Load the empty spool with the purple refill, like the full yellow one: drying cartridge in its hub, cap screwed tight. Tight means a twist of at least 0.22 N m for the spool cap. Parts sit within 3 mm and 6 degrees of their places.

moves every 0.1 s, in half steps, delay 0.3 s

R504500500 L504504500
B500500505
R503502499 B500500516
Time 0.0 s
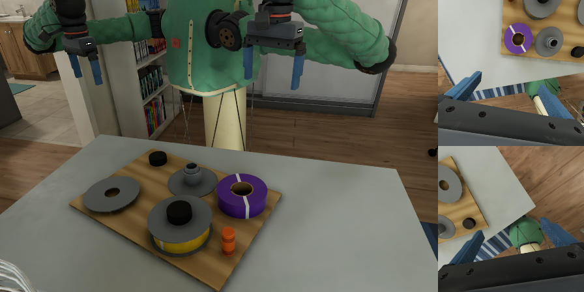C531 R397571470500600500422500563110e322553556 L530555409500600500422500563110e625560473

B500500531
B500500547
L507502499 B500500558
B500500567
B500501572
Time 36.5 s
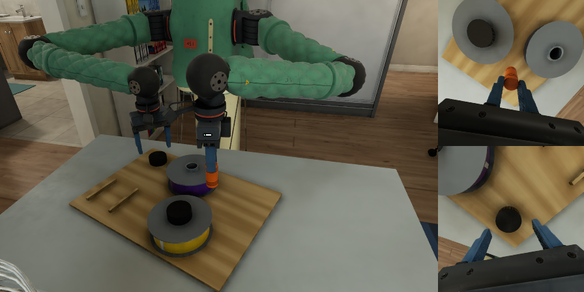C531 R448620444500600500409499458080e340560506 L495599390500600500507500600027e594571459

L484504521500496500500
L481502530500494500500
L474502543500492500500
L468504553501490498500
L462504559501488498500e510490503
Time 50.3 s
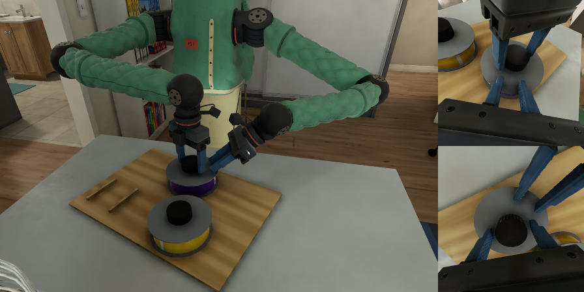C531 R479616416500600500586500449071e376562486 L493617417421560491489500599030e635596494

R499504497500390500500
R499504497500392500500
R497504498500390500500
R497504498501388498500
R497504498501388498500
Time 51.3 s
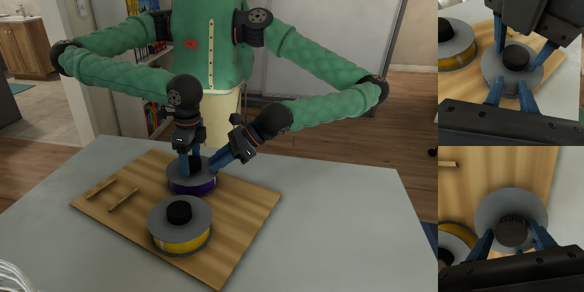C531 R479617416500600500509500600071e376560485 L493617417421560491489500599030e635596494

R498504499500392500500
R498504496500390500500
R498504496502388501500
R499502497502390501500
R498504499500390500500
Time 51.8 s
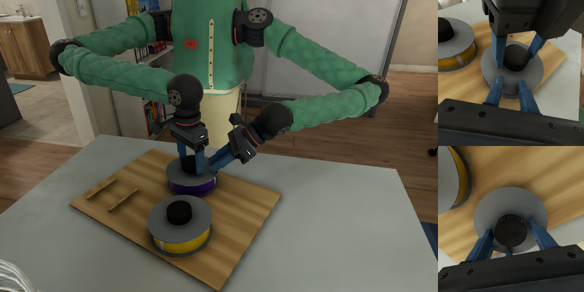C531 R479617416500600499421500561071e376560486 L493617417421560491489500599030e635596494

R498504499501390498500
R497504498502390501500
R499504497500390500500
R499504497500404500460
R498504496500442500460
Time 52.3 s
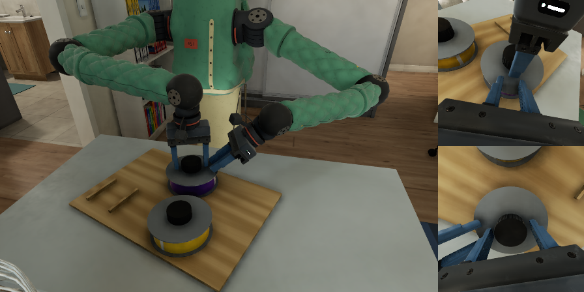C531 R479616416500600500406500465071e376559485 L493617417421560491489500599030e635596494

R498502496500482500460
R498504499500498500460
R498504499500500500490
R498504499500500500490
R498504499500514500490
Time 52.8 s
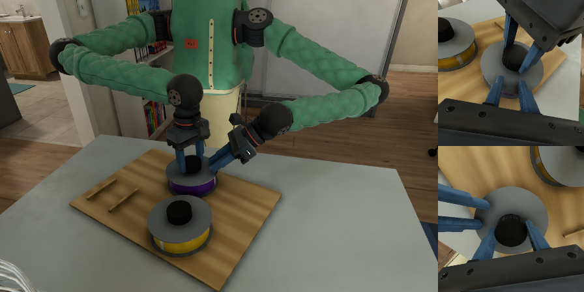C531 R479616416500600499431499428055e376559485 L493617417421560492489500599030e635596494

R498504499500554500500e497484501
R498504499500592500500
R498504499501608498500
R498504499501608498500
R498504499500610500500
R498504499501610498500
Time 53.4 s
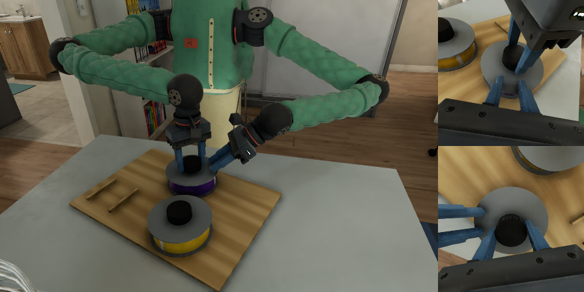C531 R479616416500600500406499466055e376559485 L493617417421560491489500599030e635595494

R499504497501610498500
R499504497500610500500e497486501
R499504497500610500500
R499504497500610500500
R498504499498612499500
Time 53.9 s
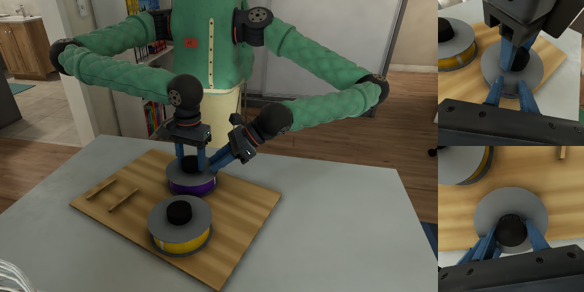C531 R479617416499600500421499561055e376559485 L493617417421560491489500599030e635595494

R498504499498610499500
R499504497500608500500
R499504497500610500500
R499504497498612499500
R499504497498610499500e495488502
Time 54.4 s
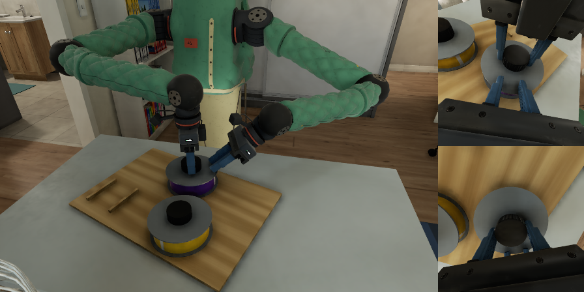C531 R479617416499600500509500600055e377560485 L493617417421560491489500599030e635595494

R499504497500610500500
R499504497500608500500
R499504497500610500500
R499504497500612500500
R499504497500612500500
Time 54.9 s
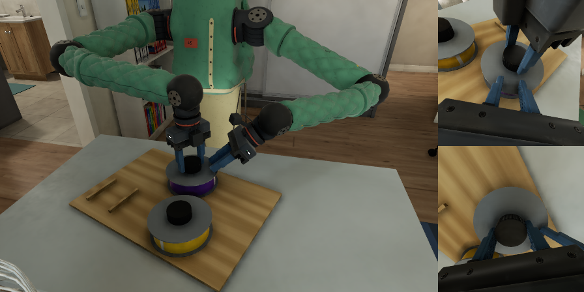C531 R479617416500600500589500546055e376561485 L493617417421560491489500599030e635595494

R499504497500610500500
R499504497500610500500
R499504497500610500500
R499504497500612500500e495488502
R499504497500606500500
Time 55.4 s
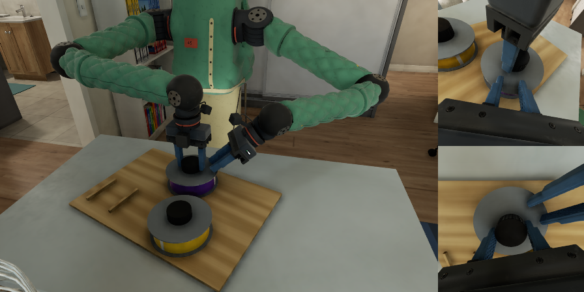C531 R479617416500600500586500450055e376562486 L493617417421560491489500599030e635595494

R499504497500574500500
R499504497500532500500
hold
hold
R499504497500498500517
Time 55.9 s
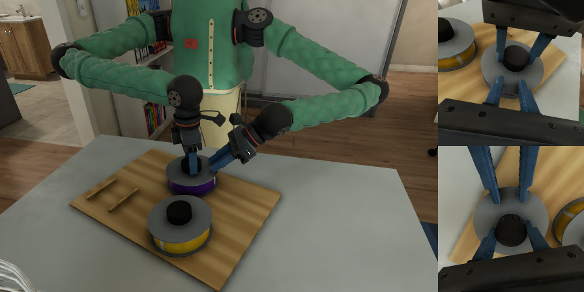C531 R479617416500600500521500402055e376563486 L493617417421560491489500599030e635595494

hold
hold
hold
R497504498500496500500
R497502498500464500500
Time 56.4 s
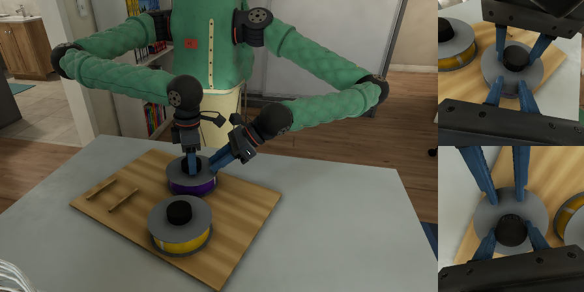C531 R480617416500600500520500402072e376563486 L493617417421560491489500599030e635595494

R497502498500422500500
R499504497500396500500
R499504497500390500500
R499504497500390500500
R497504498500390500500
